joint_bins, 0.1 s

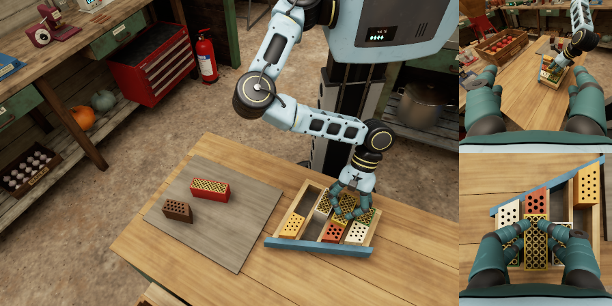R joints 69 34 -105 112 -144 88 31, 444 -143 93, 42 -27 -87, -53 -85 0, 9, tips 19 -15 128, 19 10 127, -19 26 131, -19 -25 131. L joints 34 37 -16 92 107 -82 24, 516 133 340, 8 -93 -36, -99 -4 -12, 112, tips 19 66 131, 19 -66 131, -19 -66 131, -19 66 131. Torso joints 771. Base. Camera 830 -352 824, -64 -11 -76, -3 99 -13

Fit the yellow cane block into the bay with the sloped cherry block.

128 128 128 128 128 128 128 39 128 123 129 128 133 129 128 134 130 128 122 130 128 128 128 128 128 128 128 255 128 128 128 128 128 128 128 128 128 128 128 128 128 128 128 128
